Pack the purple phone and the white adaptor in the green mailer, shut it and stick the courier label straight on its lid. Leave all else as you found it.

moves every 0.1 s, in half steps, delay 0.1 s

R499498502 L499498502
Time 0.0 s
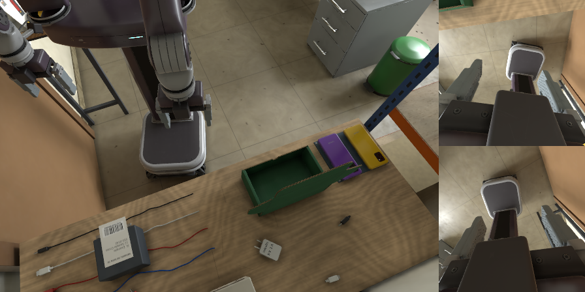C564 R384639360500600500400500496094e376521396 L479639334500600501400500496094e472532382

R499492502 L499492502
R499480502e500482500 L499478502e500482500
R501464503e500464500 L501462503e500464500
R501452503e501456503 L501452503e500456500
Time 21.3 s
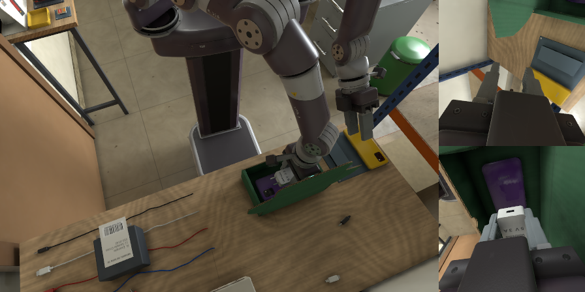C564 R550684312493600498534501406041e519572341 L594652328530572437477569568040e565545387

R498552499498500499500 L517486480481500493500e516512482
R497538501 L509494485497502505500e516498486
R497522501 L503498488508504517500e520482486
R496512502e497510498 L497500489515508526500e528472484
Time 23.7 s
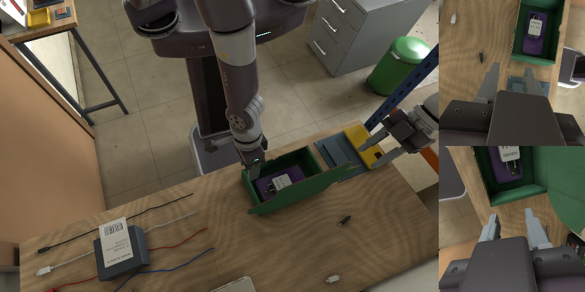C564 R519665310510598482533480408043e496544343 L593652312448581474463505593040e597549360

R495498501500500500497e478520529 Le502502497
R478486494493500496500e469500521 L495496501502500504500
R455474482484500488500e459480510 L494496499507502511500
R453472474474500484500e448488524 L495498497505504510500e506518494
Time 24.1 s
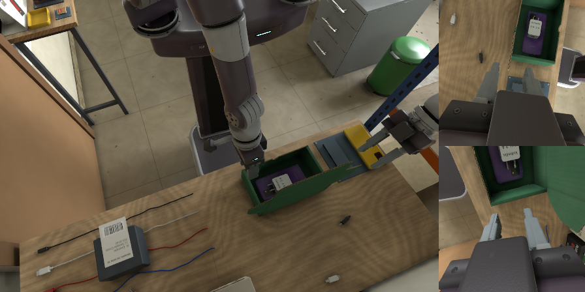C564 R518663310511597480533478408040e491546348 L592652312447581475463504593040e597549359

R465476469470500484500e449504537 L496498500502502504500e503512495
R473478467468500487500e462508531 L496498502
R475476464467500489500
R476474462465502488500
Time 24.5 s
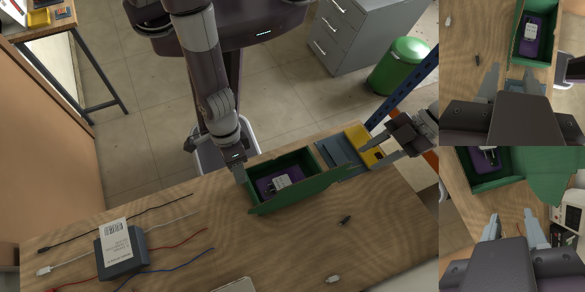C564 R510658303523589461530456415040e481545354 L592651311443579478464500593040e598552358

R477474460465502488500e486506496
R479476461466502491500e493506484 Le501502498
R482478464466502491500e498512480
R489480465464502490500e500520481 L499498502
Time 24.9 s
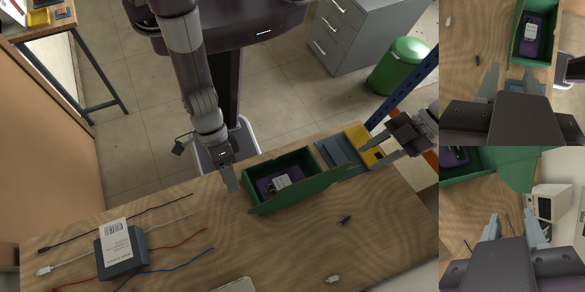C564 R506653294529574440524434429040e477545354 L592651311443579478464500593040e598552358

R495480466466502491500e503526480
R498488476486500492500
R502496485512498491500
R505500491527494493500
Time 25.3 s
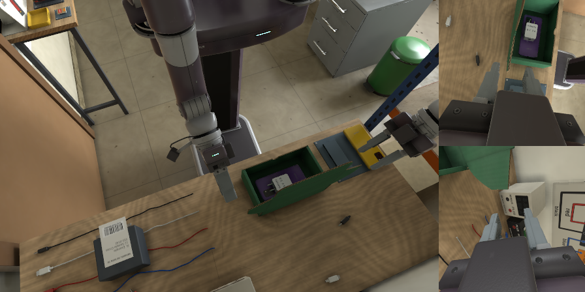C564 R505649287533559427519420444040e476549350 L592651311443579478464500593040e598552358

R506502494532490494500
R506502494535490493500
R509502494535490493500
R510502495533490492500
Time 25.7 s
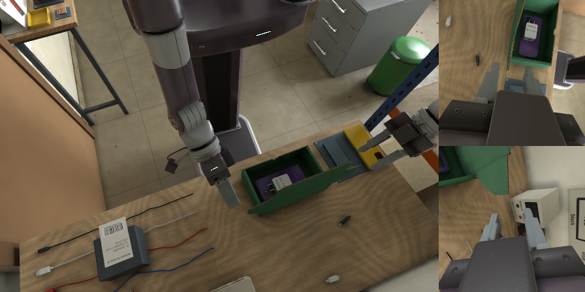C564 R507650285541572444519433428040e474545345 L592651311443579478464500593040e598552358

R510502495533490492500
R513502494533490492500
R515502495533490492500
R516500496533490492500
